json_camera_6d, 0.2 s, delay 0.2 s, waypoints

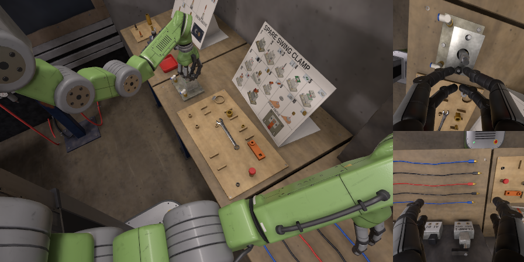R 305 178 493, 13 54 83, -46 -71 53, 126, tips 18 -74 147, 18 74 147, -18 74 147, -18 -74 147. L -22 -253 1030, 13 54 83, 74 -61 28, 15, tips 19 15 146, 18 -16 146, -18 -9 144, -18 9 144. Base. Camera 817, -14 -54 -83
{"right": {"position": [0.305, 0.178, 0.493], "rotation": [-0.878, 0.454, -0.153, -0.460, -0.709, 0.535], "gripper": 0.126, "thumb": [0.018, -0.074, 0.147], "index": [0.018, 0.074, 0.147], "middle": [-0.018, 0.074, 0.147], "ring": [-0.018, -0.074, 0.147]}, "left": {"position": [-0.022, -0.253, 1.030], "rotation": [-0.662, -0.575, 0.480, 0.737, -0.615, 0.280], "gripper": 0.015, "thumb": [0.019, 0.015, 0.146], "index": [0.018, -0.016, 0.146], "middle": [-0.018, -0.009, 0.144], "ring": [-0.018, 0.009, 0.144]}, "base": [0.000, 0.000, 0.000]}

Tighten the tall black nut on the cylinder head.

{"right": {"position": [0.305, 0.178, 0.493], "rotation": [-0.878, 0.454, -0.153, -0.460, -0.709, 0.534], "gripper": 0.126, "thumb": [0.018, -0.074, 0.147], "index": [0.018, 0.074, 0.147], "middle": [-0.018, 0.074, 0.147], "ring": [-0.018, -0.074, 0.147]}, "left": {"position": [-0.016, -0.262, 1.035], "rotation": [-0.973, -0.081, 0.216, 0.184, -0.840, 0.511], "gripper": 0.000, "thumb": [0.019, 0.010, 0.144], "index": [0.018, -0.007, 0.143], "middle": [-0.018, -0.005, 0.143], "ring": [-0.018, 0.005, 0.143]}, "base": [0.000, 0.000, 0.001]}
